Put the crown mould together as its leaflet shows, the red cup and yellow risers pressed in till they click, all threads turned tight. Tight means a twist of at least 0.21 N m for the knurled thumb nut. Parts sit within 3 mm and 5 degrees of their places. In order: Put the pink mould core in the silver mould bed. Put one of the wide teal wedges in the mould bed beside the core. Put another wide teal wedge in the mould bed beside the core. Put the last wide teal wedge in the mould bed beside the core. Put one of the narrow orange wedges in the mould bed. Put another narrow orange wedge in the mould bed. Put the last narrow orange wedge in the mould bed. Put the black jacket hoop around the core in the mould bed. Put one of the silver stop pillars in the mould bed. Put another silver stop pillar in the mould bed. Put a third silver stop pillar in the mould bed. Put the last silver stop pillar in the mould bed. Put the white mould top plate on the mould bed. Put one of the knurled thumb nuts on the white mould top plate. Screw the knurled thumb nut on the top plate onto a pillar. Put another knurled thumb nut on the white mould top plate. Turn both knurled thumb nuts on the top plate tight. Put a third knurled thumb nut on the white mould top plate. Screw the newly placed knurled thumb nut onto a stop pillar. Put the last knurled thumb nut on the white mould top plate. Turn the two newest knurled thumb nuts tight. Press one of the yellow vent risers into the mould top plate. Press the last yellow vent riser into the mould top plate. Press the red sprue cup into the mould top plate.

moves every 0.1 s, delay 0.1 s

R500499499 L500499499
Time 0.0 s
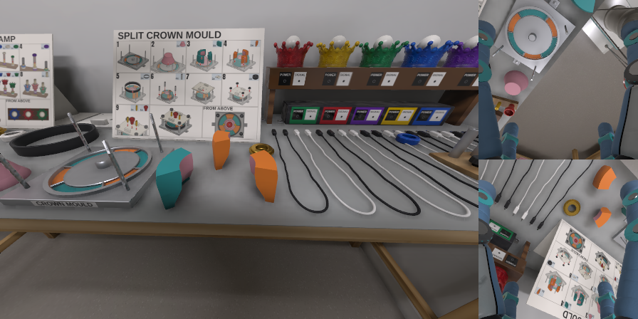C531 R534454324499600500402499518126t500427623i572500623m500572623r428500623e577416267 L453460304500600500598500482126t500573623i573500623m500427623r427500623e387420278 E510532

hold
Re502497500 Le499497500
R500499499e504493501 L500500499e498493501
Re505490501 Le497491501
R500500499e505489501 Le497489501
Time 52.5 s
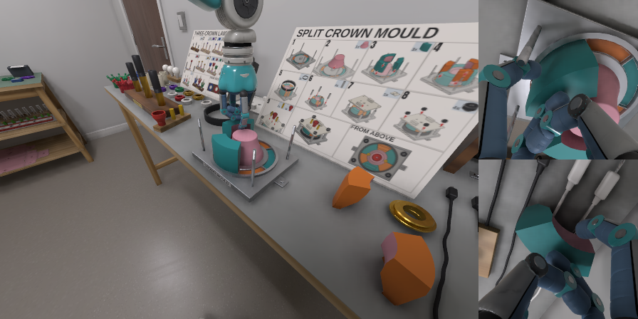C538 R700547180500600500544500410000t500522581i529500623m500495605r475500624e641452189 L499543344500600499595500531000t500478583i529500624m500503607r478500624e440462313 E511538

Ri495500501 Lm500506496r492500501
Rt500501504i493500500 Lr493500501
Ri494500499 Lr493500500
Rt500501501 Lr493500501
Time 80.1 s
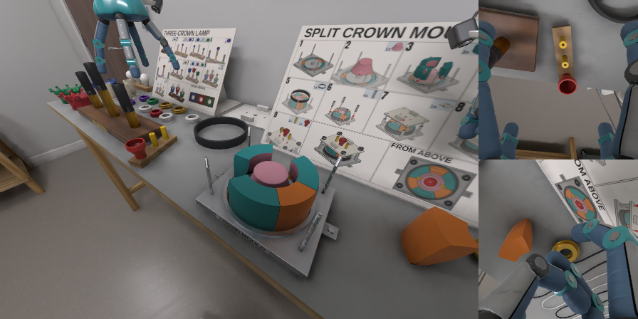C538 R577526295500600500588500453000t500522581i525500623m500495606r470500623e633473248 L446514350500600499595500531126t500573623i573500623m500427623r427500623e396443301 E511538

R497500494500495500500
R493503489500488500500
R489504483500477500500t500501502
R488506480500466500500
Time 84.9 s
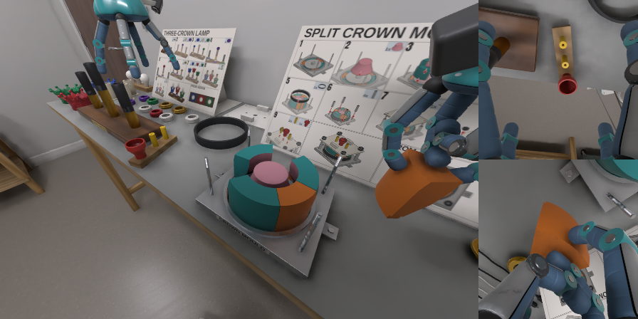C538 R543525284500600500547500588000t500522582i522500623m500495606r480500623e614475268 L446514350500600499595500531126t500573623i573500623m500427623r427500623e396443301 E511538

R453490516500490500500
R453492516500490500500
R453493516501491500500
R452494516501491501500
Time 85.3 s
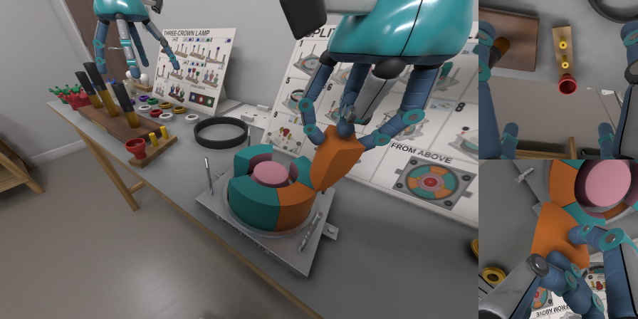C538 R523522292501600499533500594000t500522581i522500623m500495606r480500623e594474280 L446514350500600499595500531126t500573623i573500623m500427623r427500623e396443301 E511538

R452496516500491501500
R455499516500492500500
R459503514501494500500
R469507510501496500500
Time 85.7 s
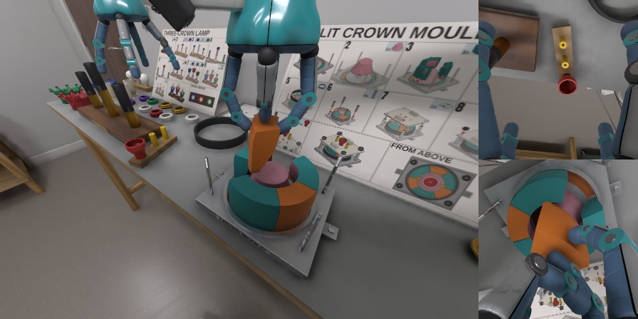C538 R503522299501600499522501598000t500522581i522500623m500495606r480500623e574473285 L446514350500600499595500531126t500573623i573500623m500427623r427500623e396443301 E511538

R481509506
R492507502
R498502500
hold
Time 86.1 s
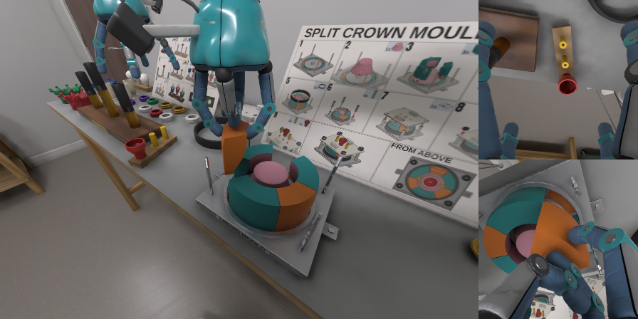C538 R497526301501600500520500598000t500522582i522500623m500495606r480500623e568474285 L446514350500600499595500531126t500573623i573500623m500427623r427500623e396443301 E511538

R500498499
hold
hold
R500500499501499501500 L507501501
R500503499501498501500 L517504504500499500500
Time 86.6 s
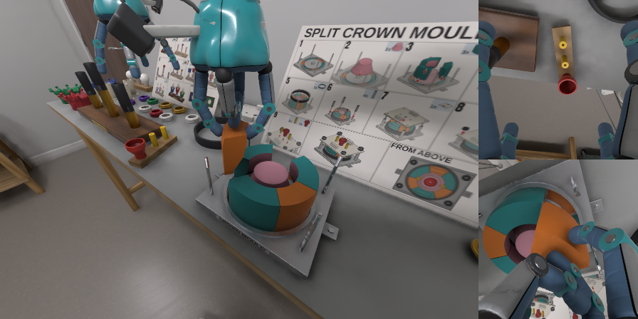C538 R497525301501600500520500598000t500522581i522500623m500495606r480500623e569474285 L446514350500600499595500531126t500573623i573500623m500427623r427500623e397443302 E511538

R500508499 L527510506500497500500
R500513499 L533516508500496500500
R500517499 L536521510500495500500
R501519499 L538523510501494500500
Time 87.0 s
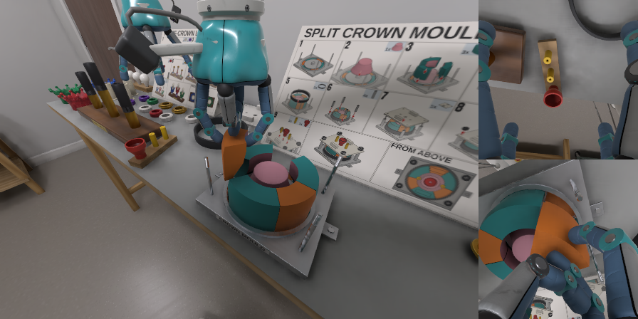C538 R497530301500600501519499598000t500522582i522500623m500495606r480500623e569477285 L459520354500600499593500535126t500573623i573500623m500427623r427500623e409448308 E511538

R501520499 L538525509501493500500
R501518498 L536526509500493500500
R501513498 L535529509500494500500
R501509499 L533530508501494499500
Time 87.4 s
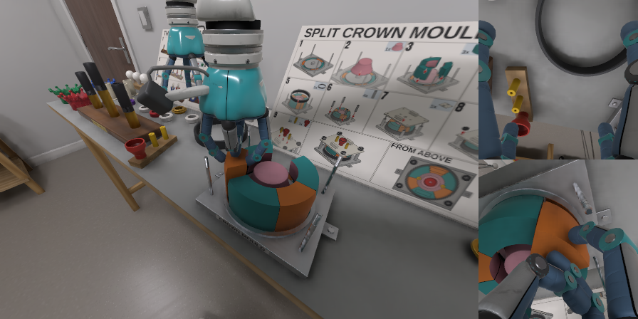C538 R498539301500600501519499598000t500522581i522500623m500495606r480500623e569482284 L475532358500600499589501545126t500573623i573500623m500427623r427500623e427458313 E511538

R501505499 L526532506501494499500
R500503498 L518532504501495500500
R499503499 L510526502
R500502499 L504518501
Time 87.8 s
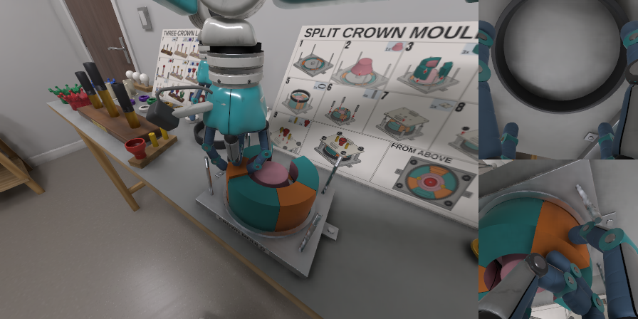C538 R498542301500600501519499598000t500522581i522500623m500495606r480500623e569483284 L485546361500600499585500552126t500573623i573500623m500427623r427500623e438469313 E511538

R500501499 L500509500500500500500
hold
hold
Rt500500501i497500500r499500500
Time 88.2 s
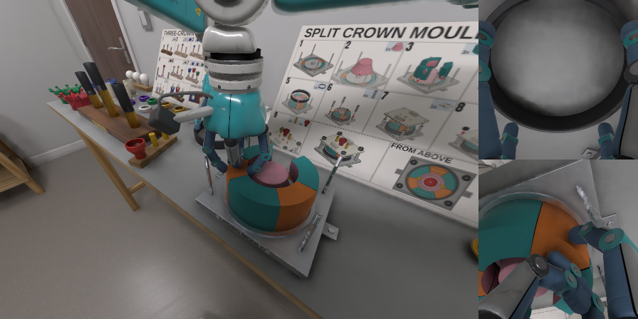C538 R498543301500600501519499598000t500522582i522500623m500495606r480500623e569483284 L486550362500600499585500552126t500573623i573500623m500427623r427500623e439472312 E511538

Ri496500500
Rt500501502i494500499
Ri493500498r501500499 L499498498
Ri492500497r503500499
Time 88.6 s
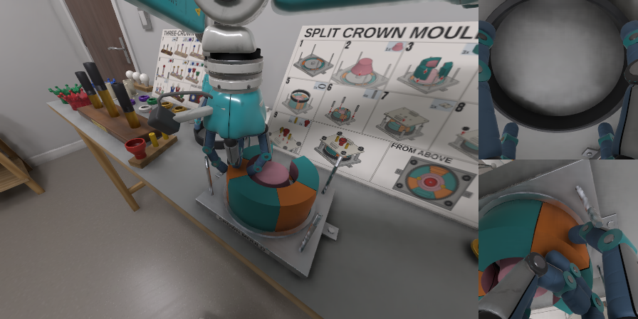C538 R498543301500600501519499598000t500522581i521500624m500495605r478500624e569483284 L486550362500600499585500552126t500573623i573500623m500427623r427500623e439471313 E511538

Rt500501504r505500499
hold
hold
Rt500501500i504500499r497500499
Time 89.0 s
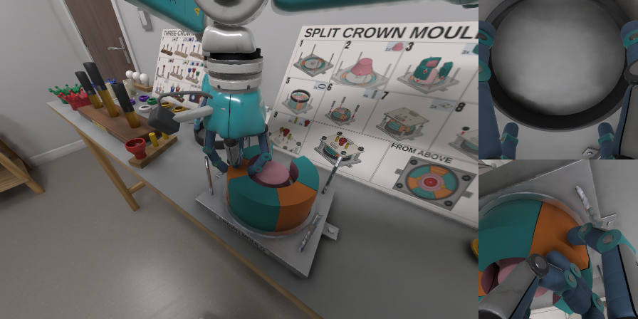C538 R498543301500600501519499598000t500522582i520500624m500495606r478500624e569483284 L486550361500600499585500552126t500573623i573500623m500427623r427500623e439471313 E511538

Rr495500499
Ri504500499
Rt500501502i505500500r494500501
Ri506500501r493500502
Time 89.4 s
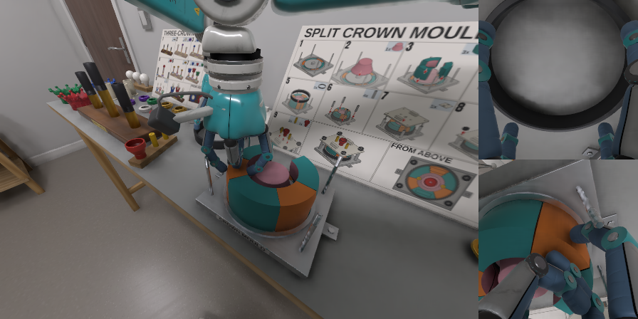C538 R498543301500600501519499598000t500522581i524500623m500495605r477500622e569483284 L486550361500600499585500552126t500573623i573500623m500427623r427500623e439471313 E511538

Ri504500501r495500502
Rt500501503r497500502
Rt500501504r499500502
Rt500501503r500500501
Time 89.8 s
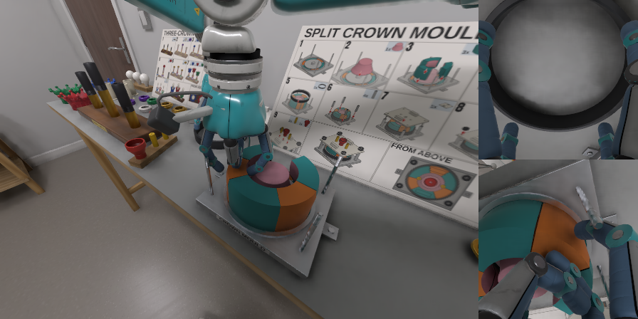C538 R498543301500600501519499598000t500522581i528500624m500495605r477500623e569483284 L486550361500600499585500552126t500573623i573500623m500427623r427500623e439471313 E511538

Rt500501501r500500502
Rr499500501
Rr497500502
R500498499r495500501
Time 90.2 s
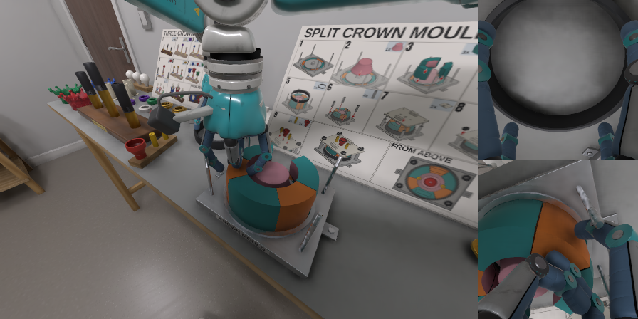C538 R498543301500600501519499598000t500522581i528500624m500495605r479500624e569483284 L486550361500600499585500552126t500573623i573500623m500427623r427500623e439471313 E511538

R500492499r493500501
R501485500t500501502r493500501
R505484505r497500500
R512486510t500501503i501500500r501500499
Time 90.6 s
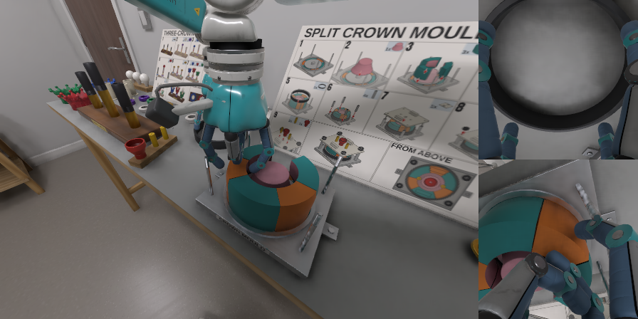C538 R499539301500600501519499598000t500522581i528500624m500495605r473500625e570481284 L486550361500600499585500552126t500573623i573500623m500427623r427500623e439471313 E511538

R526485514500502500500t500501504r503500499
R537482513500503500500
R545483507500504500500t500501501
R550486500500505500500e544497490 L500498499
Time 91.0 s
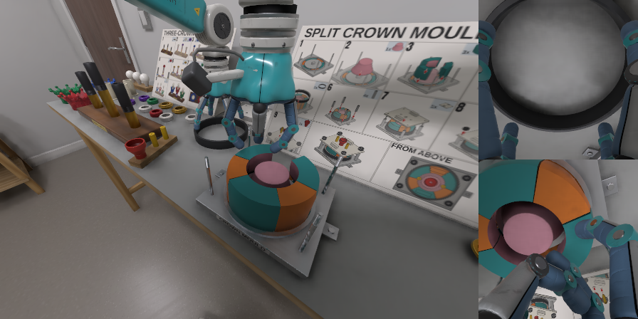C538 R511533307500600501522499598000t500522582i529500624m500495606r475500624e583476283 L486550361500600499585500552126t500573623i573500623m500427623r427500623e439471312 E511538

R552490493500508500500
R552492488500510499500
R550493485500510499500
R549495482500511500500t500501502
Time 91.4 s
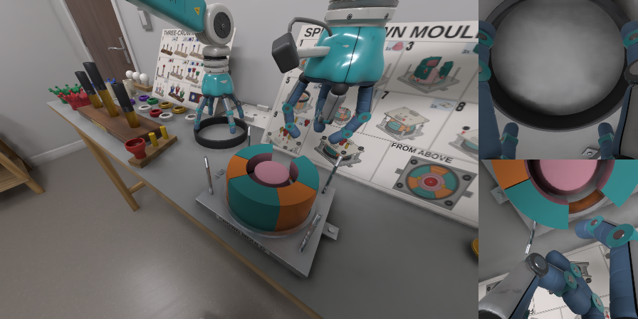C538 R534529304500600501534499594000t500522581i529500624m500495605r475500624e605475275 L486550361500600499585500552126t500573623i573500623m500427623r427500623e439471313 E511538

R549496480500512500500t500501503
R548497478499512500500
R547498476499512500500t500501504
R547498475500511500500
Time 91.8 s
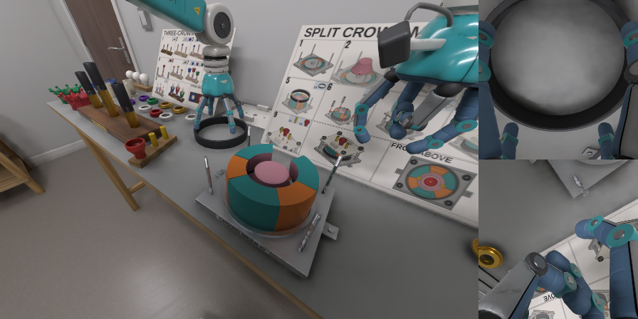C538 R556528295500600501550500586000t500522581i529500624m500495605r475500624e624473260 L486550361500600499585500552126t500573623i573500623m500427623r427500623e439471313 E511538

R547498474500511500500t500501501
R546499473500512500500
R545499472500512499500
R545500472499511500500
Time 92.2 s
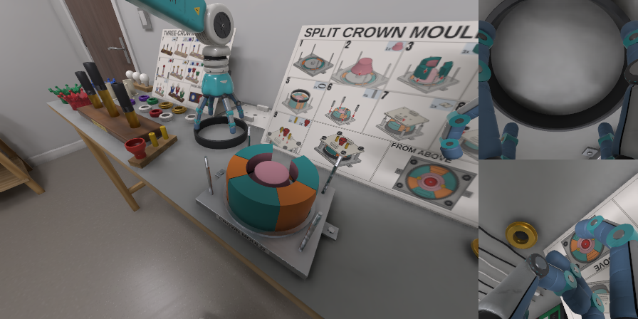C538 R577528284500600501565499576000t500522581i529500624m500495606r475500624e638468238 L486550361500600499585500552126t500573623i573500623m500427623r427500623e439471313 E511538

R544500471499511500500
R544500470500512500500t500501502
R543500469500512500500
R543500469500512500500t500501503
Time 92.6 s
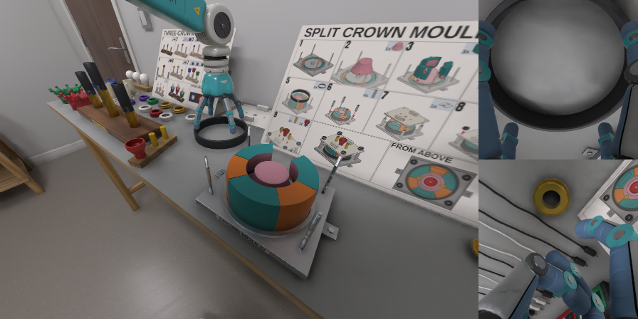C538 R597528271500600501577500563000t500522581i529500624m500495605r475500624e644458214 L486550362500600499585500552126t500573623i573500623m500427623r427500623e439471313 E511538

R543500468500511500500t500501504
R542501468499511500500
R542501468500512499500t500501501
R542501466500512500500
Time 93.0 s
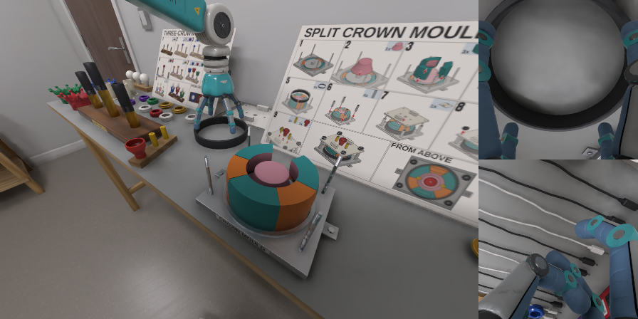C538 R616529258500600501587500549000t500522582i529500624m500495606r475500624e640444193 L486550362500600499585500552126t500573623i573500623m500427623r427500623e439471313 E511538

R541501465500512500500
R540501466500512500500e484480475
R540501465499512500500
R539502465500511500500t500501502
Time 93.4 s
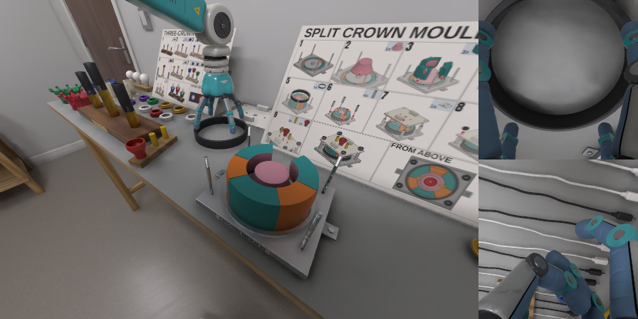C538 R634530243500600501595500532000t500522581i529500624m500495605r475500624e632434181 L486550362500600499585500552126t500573623i573500623m500427623r427500623e439471313 E511538

R538502463500511500500
R538502463500512500500t500501503
R537502462500512500500t500501504
R537502461499512499500
